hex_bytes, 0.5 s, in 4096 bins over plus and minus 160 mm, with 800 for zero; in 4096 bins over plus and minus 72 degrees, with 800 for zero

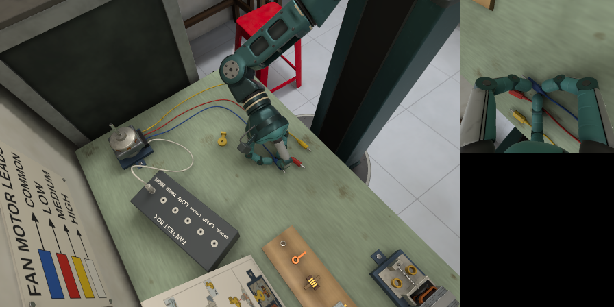R 56 619 295, 24 88 -41, -44 47 77, 20, tips 0 -19 136, 15 9 136, -16 9 136. Base. Camera 623, -9 88 46, 100 10 0

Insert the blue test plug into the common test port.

7FD805802800800800F2C8008548007AF7CE7F88497D27FB800800800
